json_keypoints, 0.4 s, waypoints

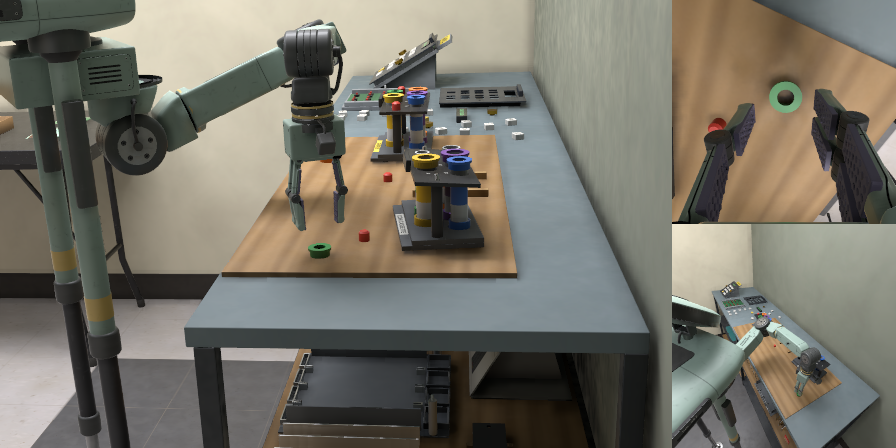R 406 -381 78, 1 0 -100, -98 22 -1, 51. Base. Camera -180 -1604 502, 43 85 -31, 89 -46 -5
{"arm": {"points": [405.4, -381.4, 198.0, 440.9, -389.0, 78.3, 371.8, -373.3, 77.8]}, "base": [0.0, 0.0, 0.000]}

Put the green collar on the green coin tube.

{"arm": {"points": [402.6, -381.9, 160.0, 437.9, -389.7, 40.2, 368.8, -373.6, 39.8]}, "base": [0.2, 0.1, 0.000]}
